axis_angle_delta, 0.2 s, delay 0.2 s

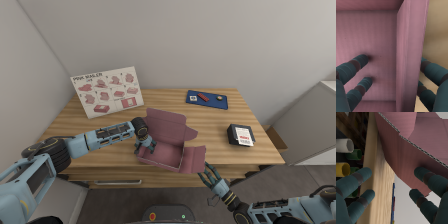R 317 -182 837, 81 57 -9, 7 5 100, 56, tips 18 -35 131, 19 37 130, -19 34 131, -19 -34 131. L 445 129 816, 0 -2 -100, 28 96 -2, 57, tips 18 33 131, 19 -40 131, -19 -37 131, -19 33 131. Base. Head 0 48. Camera 129 -1 1487, 67 0 -74, 0 -100 0

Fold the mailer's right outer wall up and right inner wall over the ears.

right position: 2.3 2.2 3.6; rotation: -0.07 0.08 0.99 10.1; gripper: 5.6; thumb: 0.0 0.1 0.0; index: 0.0 0.1 0.1; middle: 0.0 0.0 0.0; ring: 0.0 0.1 0.0
left position: -0.1 0.1 -0.6; rotation: 1.00 -0.02 0.01 1.0; gripper: 5.5; thumb: 0.0 0.0 -0.1; index: 0.0 0.2 0.1; middle: 0.0 -0.1 0.1; ring: 0.0 0.0 0.0
